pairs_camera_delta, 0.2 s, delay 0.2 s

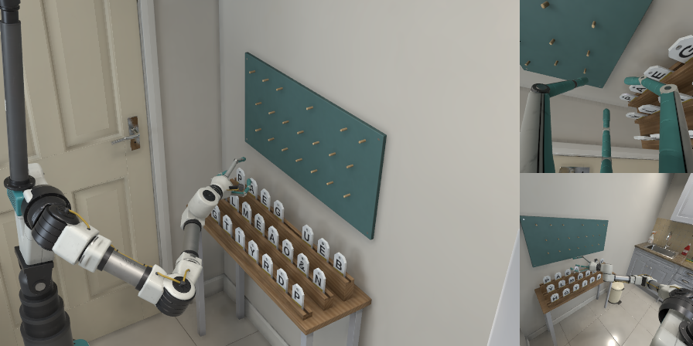R -72 -8 2397, 38 -36 85, -26 84 47, 81, tips 0 -47 200, 40 24 199, -40 24 199. Base. Camera 1536, 1 -85 -52

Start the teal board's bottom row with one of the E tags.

position x=+15 y=-6 z=+28 rotation rx=-3.1 ry=+19.2 rz=+1.6 thumb thumb_x=+0 thumb_y=+0 thumb_z=+0 index index_x=+0 index_y=+0 index_z=+0 middle middle_x=+0 middle_y=+0 middle_z=+0 | base forward=+0 left=+0 turn_left=+0.0
